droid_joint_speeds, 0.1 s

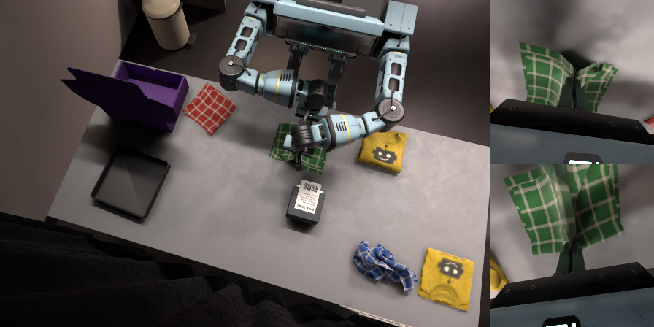R joints 131 9 -89 106 -93 91 99, 445 32 867, 17 0 -99, -4 -100 -1, 3. L joints 126 9 -84 71 94 -99 -120, 566 21 867, -9 0 -100, -5 -100 1, 4. Torso joints 294. Base. Camera 1033 4 2142, -28 -12 -95, -28 96 -4

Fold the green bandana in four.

[0.21, 0.08, 0.24, -0.08, 0.25, 0.17, -0.40, 0.95, 0.28, -0.09, 0.05, -0.23, 0.20, -0.16, 0.16, 0.95, -0.012, 0.000, 0.000, 0.00]
